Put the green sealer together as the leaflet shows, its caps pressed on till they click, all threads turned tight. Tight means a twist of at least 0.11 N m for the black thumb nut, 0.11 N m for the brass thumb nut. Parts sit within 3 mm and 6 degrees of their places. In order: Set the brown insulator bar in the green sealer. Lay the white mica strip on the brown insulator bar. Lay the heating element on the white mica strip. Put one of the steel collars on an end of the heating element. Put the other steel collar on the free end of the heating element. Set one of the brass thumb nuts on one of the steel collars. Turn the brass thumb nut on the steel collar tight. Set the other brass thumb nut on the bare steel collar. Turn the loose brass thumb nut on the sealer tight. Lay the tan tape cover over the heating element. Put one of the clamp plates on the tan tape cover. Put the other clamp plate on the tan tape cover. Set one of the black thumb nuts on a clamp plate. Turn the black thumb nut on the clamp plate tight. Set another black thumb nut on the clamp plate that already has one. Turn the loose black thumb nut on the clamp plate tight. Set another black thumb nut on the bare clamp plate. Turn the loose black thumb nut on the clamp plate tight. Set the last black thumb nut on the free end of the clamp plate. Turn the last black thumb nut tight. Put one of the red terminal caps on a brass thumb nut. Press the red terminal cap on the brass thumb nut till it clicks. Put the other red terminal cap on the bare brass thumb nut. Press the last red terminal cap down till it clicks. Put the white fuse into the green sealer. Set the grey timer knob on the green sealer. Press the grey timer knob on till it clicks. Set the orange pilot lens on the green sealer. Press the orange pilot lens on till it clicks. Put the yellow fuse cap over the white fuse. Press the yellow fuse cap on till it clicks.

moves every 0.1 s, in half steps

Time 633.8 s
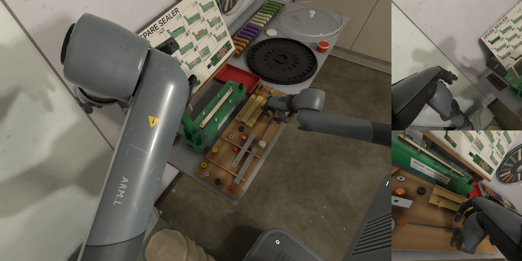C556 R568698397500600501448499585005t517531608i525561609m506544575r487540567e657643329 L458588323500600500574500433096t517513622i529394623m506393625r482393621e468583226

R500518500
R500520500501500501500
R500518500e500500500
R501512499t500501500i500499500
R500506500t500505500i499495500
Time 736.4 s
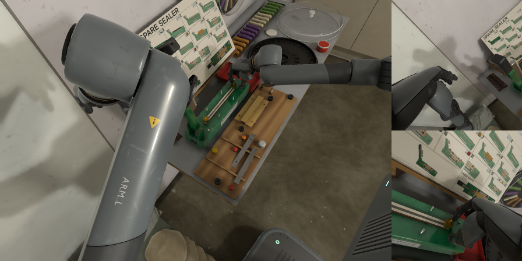C556 R534681435495600504439494579016t517524624i525569625m506544575r487540567e632620371 L458588324500600501574501433096t517513622i529394623m506393625r482393621e468583226

R459498496
R459498462
R486496452
R518498465t503504499
R541500504
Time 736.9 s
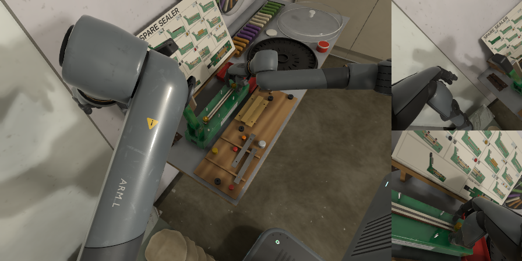C556 R532681428495600504439494579015t517524623i525568625m506544575r487540567e631622370 L457588323500600501574500433096t517513622i529394623m506393625r482393621e468583226

R542502537e521480507
R516502549
R482502535
R460500494 L500500500
R458498460 L497500497
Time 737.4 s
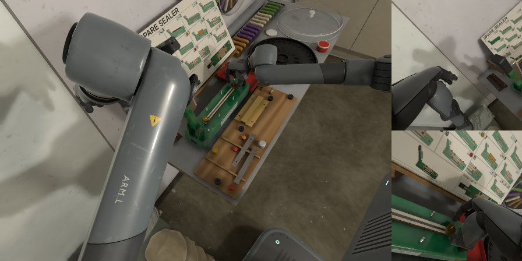C556 R531681434495600503439494579018t514522623i525568625m506544575r487540567e628621372 L458588324500600501574500433096t517513622i529394623m506393625r482393621e468583226

R484496451t501501501
R518498465t503503500
R541500504t500501500
R542500540
R516502549
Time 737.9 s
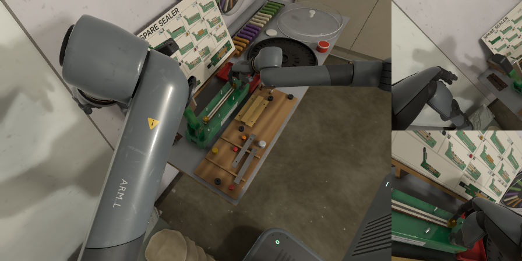C556 R536681433495600504439494579016t517524623i526570625m506544575r487540567e633621371 L458588323500600501574501433096t517513622i529394623m506393625r482393621e468583226

R482502533
R460500494 L500500500
R458498460e482508499 L497500497
R484496451
R518498465t503503500
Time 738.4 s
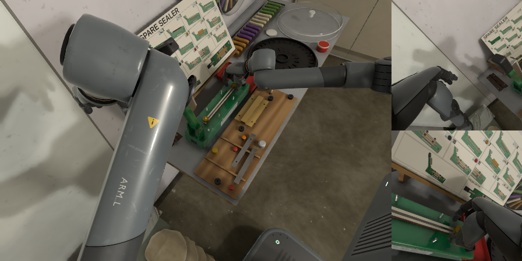C556 R530681428495600504439494579016t516524623i525568625m506544575r487540567e628622371 L457588323500600501574500433096t517513622i529394623m506393625r482393621e468583226

R541502504
R542500540
R516502549
R480502534
R460498497 L500500500
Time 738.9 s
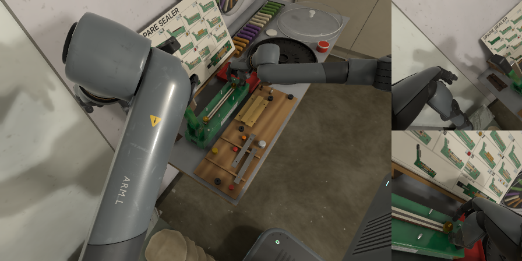C556 R532681436495600503439494579015t517524623i525568625m506544575r487540567e629620372 L458588324500600501574501433096t517513622i529394623m506393625r482393621e468583226

R459498462 L497502497
R484498451
R517498463
R541500504e537484500
R542500540
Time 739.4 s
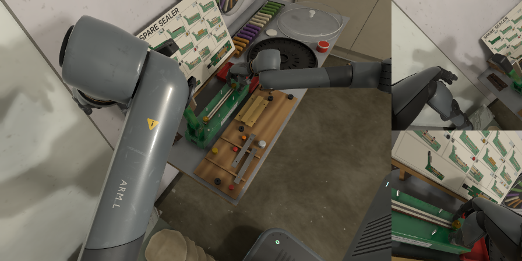C556 R534681430494600504439493579017t517524624i526572625m506544575r487540567e632621371 L458588323500600501574501433096t517513622i529394623m506393625r482393621e468583226

R516502547
R482502533
R460498497 L499500501
R459498462 L497500497
R484498451
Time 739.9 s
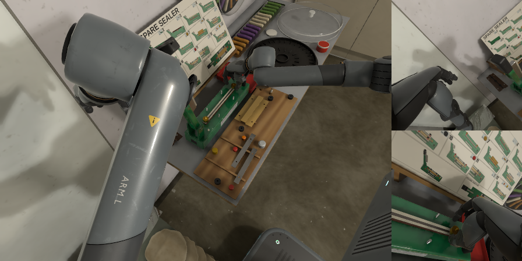C556 R529681430495600503439494579017t516522624i525568625m506544575r487540567e627621371 L458588323500600501574500433096t517513622i529394623m506393625r482393621e468583226

R518498465
R541500504
R541502538
R514502548
R483502534
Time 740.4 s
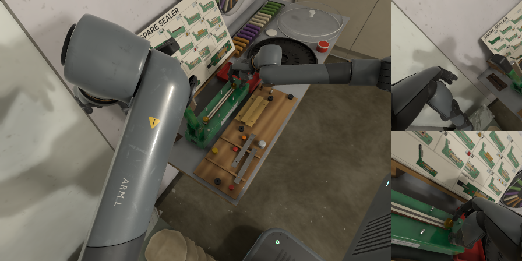C556 R534681435495600504439494579015t517524624i525569625m506544575r487540567e632620371 L458588323500600501574501433096t517513622i529394623m506393625r482393621e468583226

R462500496 L500500503
R458498463e480508500 L497500497
R479496462 L499500496
R504498479
R521502501
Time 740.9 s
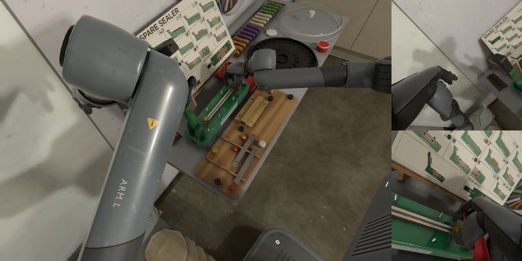C556 R530681429495600504439494579015t517524624i525568625m506544575r487540567e629621371 L458588323500600501574500433096t517513622i529394623m506393625r482393621e468583226

R521500516
R513500513
hold
hold
hold
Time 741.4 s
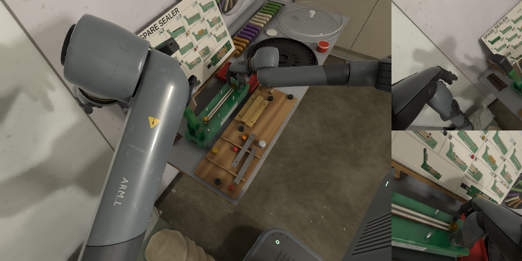C556 R532681432495600504439494579015t517524624i525568625m506544575r487540567e630621371 L458588323500600501574500433096t517513622i529394623m506393625r482393621e468583226

hold
hold
hold
hold
R517500506
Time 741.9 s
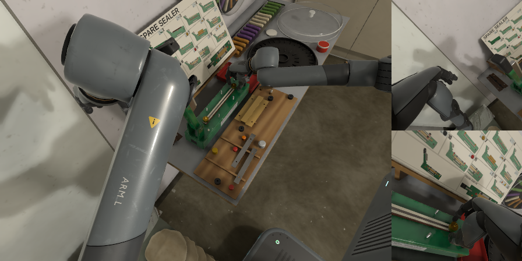C556 R532681432495600504439494579015t517524624i525568625m506544575r487540567e630621371 L458588323500600501574500433096t517513622i529394623m506393625r482393621e468583226

R530500513
R510498521
R477498523
R458500494
R458500463
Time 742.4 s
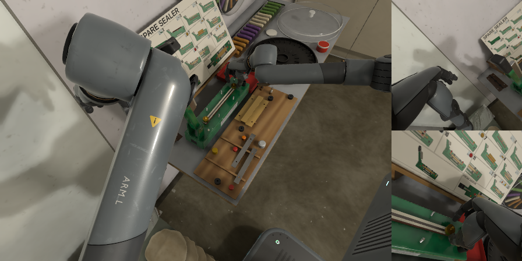C556 R531681434495600503439494579018t514521624i525568625m506544575r487540567e628621372 L458588324500600501574500433096t517513622i529394623m506393625r482393621e468583226

R486498452
R520498463
R542500503
R542500540
R516504549
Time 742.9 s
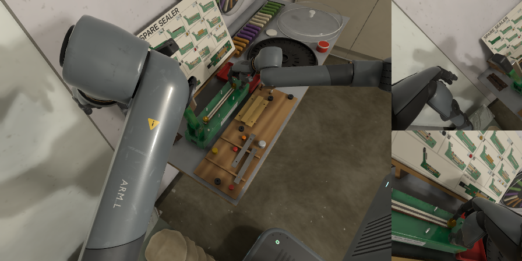C556 R536681433495600504439494579016t517524624i526570625m506544575r487540567e633621371 L458588323500600501574501433096t517513622i529394623m506393625r482393621e468583226

R485502535e469492511 L501500504
R460498497
R458498460 L496500496
R484500448
R518498465
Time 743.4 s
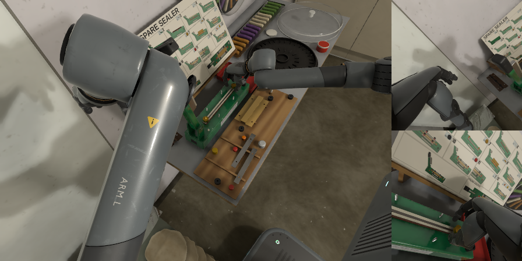C556 R530681428495600504439494579016t517524624i525568625m506544575r487540567e628622371 L457588323500600501574500433096t517513622i529394623m506393625r482393621e468583226

R541500504
R542500540
R516502549 L503500503
R480502534
R460500497 L501500501
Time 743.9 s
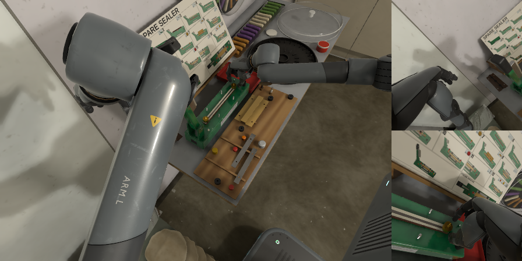C556 R533681436495600503439494579015t517524624i525568625m506544575r487540567e629620372 L458588324500600501574501433096t517513622i529394623m506393625r482393621e468583226

R459498462 L497500497
R484496451
R517498463e533496496
R541500504
R542502540
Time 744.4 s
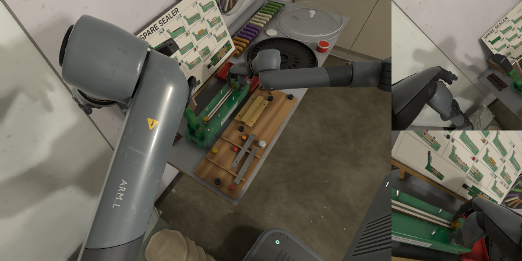C556 R534681430494600504439493579017t517524624i526572625m506544575r487540567e632621371 L458588323500600501574501433096t517513622i529394623m506393625r482393621e468583226

R517502548
R482500533
R459498496 L499500501
R459498462 L497502497
R484498451 L499500496
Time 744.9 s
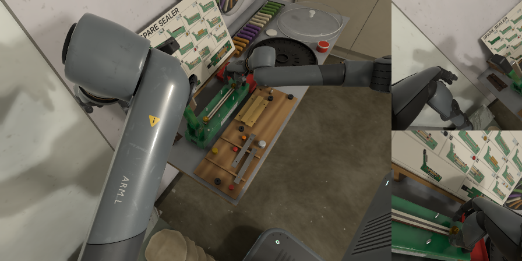C556 R529681431495600504439494579017t515522624i525568625m506544575r487540567e628621372 L458588323500600501574500433096t517513622i529394623m506393625r482393621e468583226

R518500465t503504500
R541502504
R542500540
R516502549
R482502533t500499500
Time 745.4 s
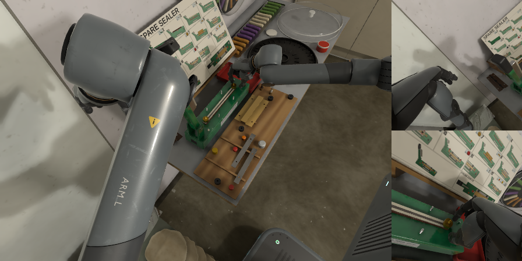C556 R535681435495600504439494579015t517525624i525569625m506544575r487540567e632620371 L458588323500600501574501433096t517513622i529394623m506393625r482393621e468583226

R460498494e466502506 L501500501
R459498462 L497502497
R486496452
R518498465t503504500
R541502504
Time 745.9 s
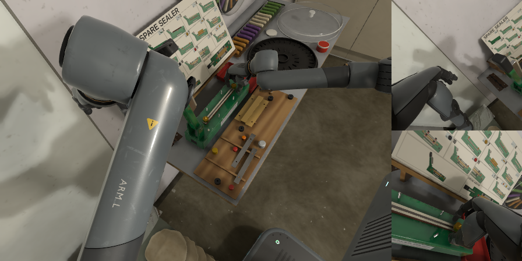C556 R532681428495600504439494579016t517524624i525568625m506544575r487540567e631621371 L457588323500600501574500433096t517513622i529394623m506393625r482393621e468583226

R541502538t500501500
R516502549
R485500535 L501500504
R462498496
R458498460 L497500497
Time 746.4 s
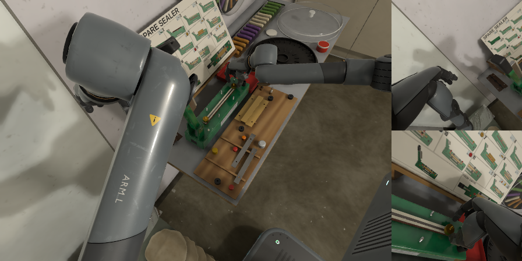C556 R531681434495600504439494579016t513523624i525568625m506544575r487540567e628620372 L458588324500600501574500433096t517513622i529394623m506393625r482393621e468583226

R483498449
R515498462t505503500
R541500504e535486501
R541502538e521480507
R516504549
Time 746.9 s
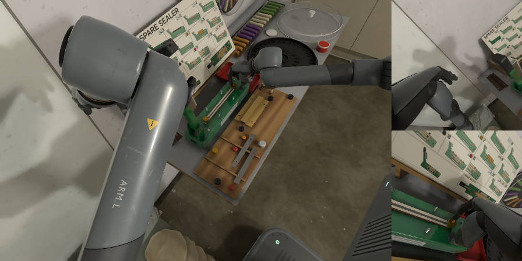C556 R535681433495600504439494579016t517524624i526570625m506544575r487540567e633620371 L457588323500600501574501433096t517513622i529394623m506393625r482393621e468583226

R482500535t499500500
R462498496 L501500501
R458498460 L497500497
R479498459
R503498477500498500500t504504499
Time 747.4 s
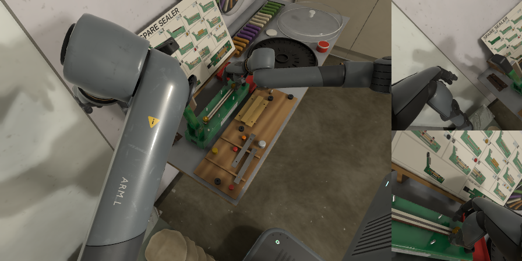C556 R529681430495600504439494579016t516523624i525568625m506544575r487540567e628621371 L458588323500600501574501433096t517513622i529394623m506393625r482393621e468583226

R517502497500488500500
R514502508500476500500t501501500
R513502513500470500500 L501500501
R509500511500472500500
R504498507500484500500
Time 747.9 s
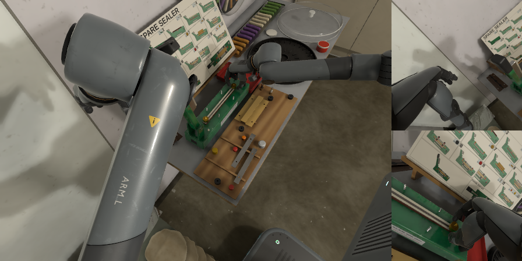C556 R532681432495600503423494564015t517525624i525568625m506544575r487540567e631617373 L458588323500600501574501433096t517513622i529394623m506393625r482393621e468583226

hold
hold
hold
hold
R499502499t500505500i500495500
R499502499500498500500
